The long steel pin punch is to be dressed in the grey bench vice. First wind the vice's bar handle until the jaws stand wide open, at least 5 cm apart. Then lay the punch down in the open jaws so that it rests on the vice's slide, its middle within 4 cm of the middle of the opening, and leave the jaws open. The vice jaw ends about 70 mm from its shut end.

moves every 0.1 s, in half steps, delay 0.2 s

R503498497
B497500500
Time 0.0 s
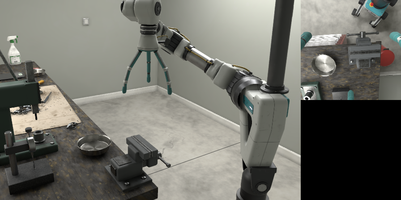C520 R499577510500600500495500400175t500404700i583548700m417548700e528545583

B490499498
B479497496
B467495494
B457494493
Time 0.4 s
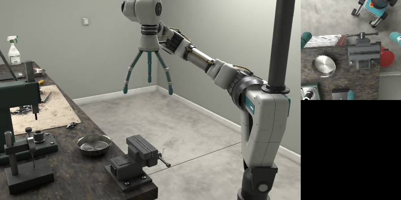C520 R502578511501600500495500400175t500404700i583548700m417548700e532545584

B448494492
B441493490
B435492489
B432492488
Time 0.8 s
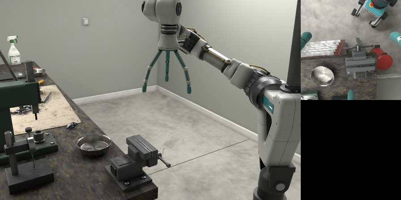C520 R524577515501600500493500400175t500404700i583548700m417548700e555545588

B430492488
B429492488
B430492488
B434492488
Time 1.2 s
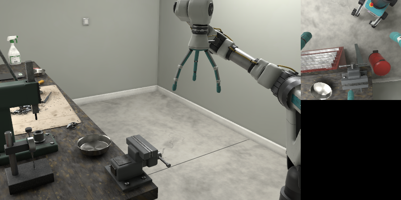C520 R558577520501600500489500401175t500404700i583548700m417548700e587545591

B439493489
B446493491
B454494492
B463495494
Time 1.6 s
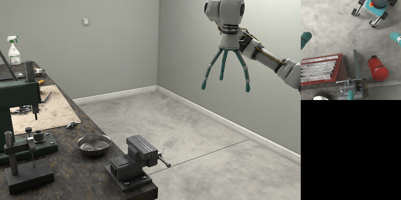C520 R584577523500600500486500401175t500404700i583548700m417548700e617545593

B473497495
B484498497
hold
hold
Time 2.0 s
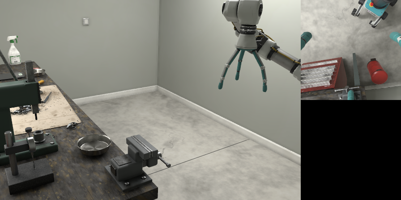C520 R595577524500600500485500401175t500404700i583548700m417548700e630545594

hold
hold
hold
hold
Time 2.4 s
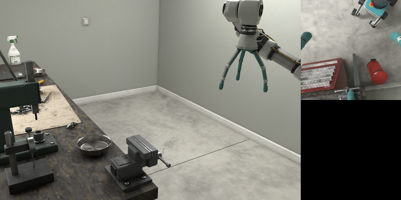C520 R594577524501600500485500401175t500404700i583548700m417548700e631545594

hold
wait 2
Rt500505502i498499501m502499501
Rt500541513i490496505m509495505
Rt500589513i450476515m547472515
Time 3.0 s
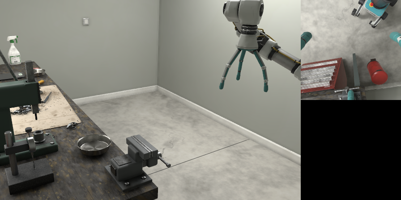C520 R594577524500600500485500401175t500405700i583548700m417548700e631545594

Rt500625494i428465512m569459512
Rt500625465i435468507m562463507
Rt500585459i464483500
Rt500538476i488495500m511493500
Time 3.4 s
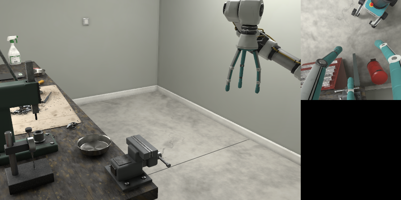C520 R594577524501600500485500401043t500539700i517516714m480510714e631545594

Rt500506495i498499500
Rt500490507i495495493m511494491
Rt500460521i501495474m502500471
Rt500441522i508498445m495504447
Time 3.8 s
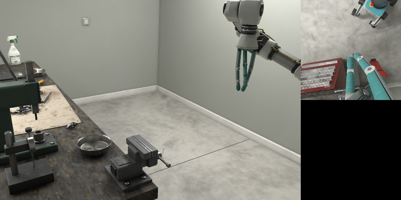C520 R594577524501600500485500401051t500575677i505511714m491503714e631545594

Rt500438517i512500441m485512446
Rt500465504i511501460m487511464
Rt500473507i503504482m496507482
Rt500494499i503502496m498502495
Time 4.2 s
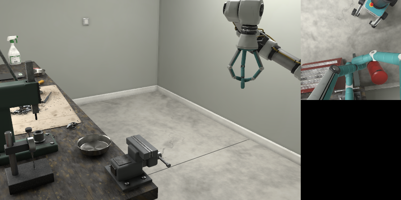C520 R594577524501600500485500401011t500513699i510505655m489504656e631545594

hold
hold
R502500493497498500500
R503506485493494498500
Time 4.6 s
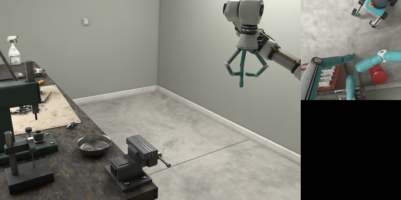C520 R594577524500600500485500401008t500500700i514508646m486508646e631545594

R501514473486486499500e502518511
R500522460479480497500e502524514
R501528446470474496500e502532517
R503530434459468496500e500548521
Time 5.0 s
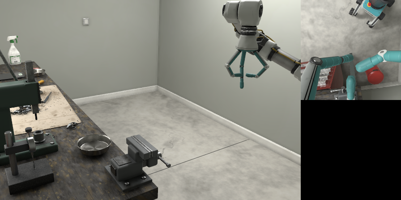C520 R594579521502600494490494401008t500500700i514508646m486508646e630547595

R504530420452462497500e501556526
R505526411443460499500e501564526
R507520401435460501500e508566530
R505510395427462505500e509576535
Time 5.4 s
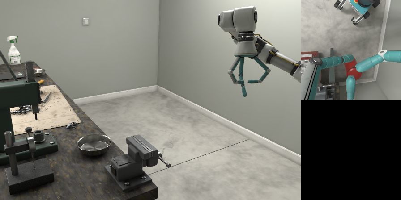C520 R595584506508594467512467406008t500500700i514508646m486508646e630554597

R502498395420466508500e513578534
R495484396414472514500e516590534
R483470404411480516500e522592534
R468460417409492520500e527596535
